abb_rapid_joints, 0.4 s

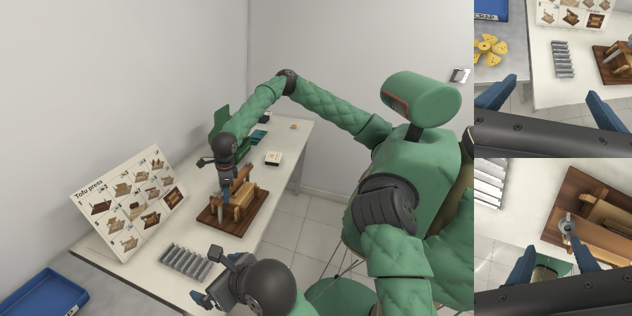R joints 114 -2 -101 98 -67 75 52, 567 309 190, 0 0 -100, 68 -73 0, 55. L joints -41 47 81 140 -87 84 3, 376 612 232, 73 -16 -66, -15 -99 8, 110. Torso joints 546. Base. Camera 139 871 753, 48 -72 -50, -83 -55 0
T_ROB_R: MoveAbsJ [114.4,-2.0,-101.3,97.8,-67.1,75.2,51.6], vmax, fine, tool0;
T_ROB_R: g_MoveTo 54.7;
T_ROB_L: MoveAbsJ [-40.8,47.2,81.1,139.5,-87.5,84.4,3.5], vmax, fine, tool0;
T_ROB_L: g_MoveTo 110.0;
Set_torso [546.4];
Set_base [0.0,0.0,0.0];

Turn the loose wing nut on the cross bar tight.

T_ROB_R: MoveAbsJ [113.0,-5.7,-100.4,92.6,-67.5,76.9,44.8], vmax, fine, tool0;
T_ROB_R: g_MoveTo 53.8;
T_ROB_L: MoveAbsJ [-40.8,47.3,81.0,139.5,-87.6,84.4,3.5], vmax, fine, tool0;
Set_base [0.0,-0.1,0.0];
